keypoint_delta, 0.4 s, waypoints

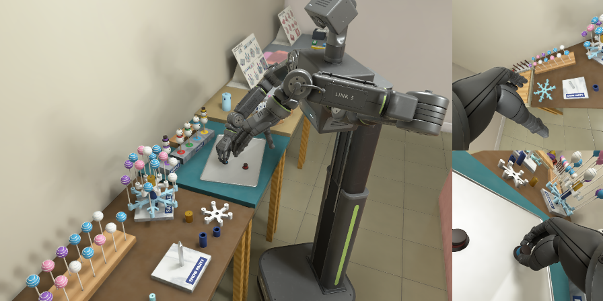R 2 1040 1481, 0 100 0, -58 0 -81, 13, tips 13 27 104, 20 52 105, 5 53 105, -8 34 52, -18 33 47. L 73 527 804, 0 100 0, 98 0 18, 81, tips 13 10 103, 18 -89 104, 3 -90 105, -11 -90 102, -24 -88 86. Base. Camera 1058, 0 56 83, 100 0 0

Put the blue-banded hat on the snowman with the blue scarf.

R468408541496500487509500511t500509498i499495499m500495498r500500498l500501498 L500500500 B500500500
